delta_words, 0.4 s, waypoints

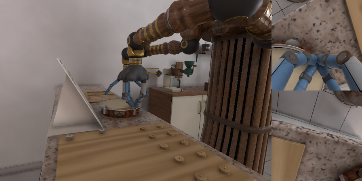R -55 212 1061, 0 100 -4, -7 -4 -100, 195, tips 0 -137 159, 138 0 162, 0 139 161, -138 0 162. L -1 179 737, 0 100 0, 67 0 -74, 4, tips 0 12 176, 12 0 176, 0 -12 176, -13 1 176. Base. Camera 1121, 1 16 99, 100 -3 0

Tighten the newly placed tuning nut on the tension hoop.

R left 1 down 4 away 1 tipaway 2 cw 1t500499500i500500500m500493505r499500500 L down 3 cw 43 close 4t500497498i493500496m501506496r506499497 B499500500
